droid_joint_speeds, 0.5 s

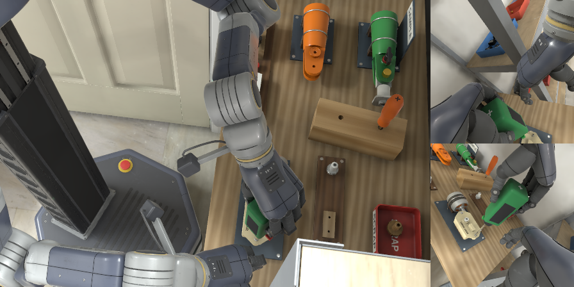R joints 50 13 -58 112 31 -86 -27, 419 -109 997, 0 0 -100, 70 71 0, 81, tips 15 -1 125, 24 95 125, 6 95 125, -10 40 66, -21 39 60. L joints 25 43 -73 110 23 -86 39, 438 -7 1054, 0 -4 -100, -91 42 -2, 36, tips 15 -21 124, 22 -72 126, 4 -72 125, -13 -63 120, -28 -67 110. Torso joints 718. Base. Camera 484 -277 1935, -18 36 -91, 89 46 1

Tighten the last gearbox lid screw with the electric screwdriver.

[0.00, 0.00, 0.00, 0.00, 0.00, 0.00, 0.00, 0.17, 0.000, 0.000, 0.000, 0.000, 0.000, 0.000, 0.000, 0.000, 0.000, 0.000, 0.000, 0.000, 0.000, 0.000, 0.000, 0.00, 0.00, 0.00, 0.00, 0.00, 0.00, 0.00, 0.78, 0.000, 0.000, 0.000, 0.000, 0.000, 0.000, 0.000, 0.000, 0.000, 0.000, 0.000, 0.000, 0.000, 0.000, 0.000, 0.000, 0.000, 0.000, 0.000]
